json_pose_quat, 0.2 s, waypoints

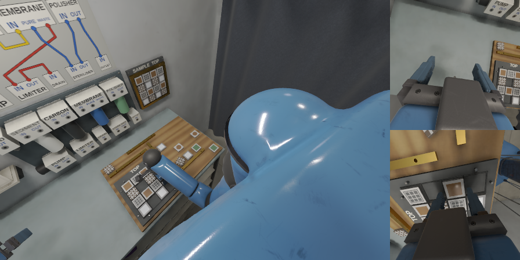R 407 -146 62, 0 0 -100, -100 1 0, 56. L 491 330 269, 60 0 -80, 0 -100 0, 94. Base. Camera 82 -56 820, 43 -46 -77, -73 -68 0
{"right": {"position": [0.407, -0.146, 0.062], "rotation": [0.001, 0.705, -0.709, 0.000], "gripper": 0.056}, "left": {"position": [0.491, 0.330, 0.269], "rotation": [0.001, 0.948, 0.002, 0.318], "gripper": 0.094}, "base": [0.000, 0.000, 0.000]}

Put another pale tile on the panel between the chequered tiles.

{"right": {"position": [0.418, -0.154, 0.068]}, "base": [0.000, 0.000, 0.001]}
